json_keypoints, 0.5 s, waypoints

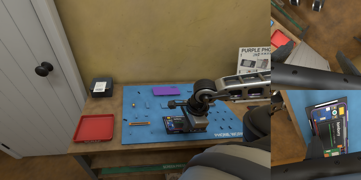R 210 -380 40, 0 0 -100, 85 -53 0, 0. L 300 150 306, 0 0 -100, 0 100 0, 110. Base. Head -35 40. Camera 110 -49 477, 63 -44 -64, -57 -82 0
{"right": {"points": [210.2, -380.2, 159.9, 202.0, -375.2, 39.9, 218.9, -385.8, 40.0]}, "left": {"points": [300.1, 150.4, 425.6, 300.1, 215.3, 305.6, 300.1, 85.3, 305.6]}, "base": [0.0, 0.0, 0.000], "head": [-0.611, 0.689]}

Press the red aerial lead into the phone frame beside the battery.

{"right": {"points": [209.1, -380.6, 159.0, 199.0, -374.4, 39.0, 219.2, -387.1, 39.0]}, "left": {"points": [300.3, 150.1, 425.5, 300.2, 215.0, 305.4, 300.3, 85.0, 305.5]}, "head": [-0.609, 0.689]}
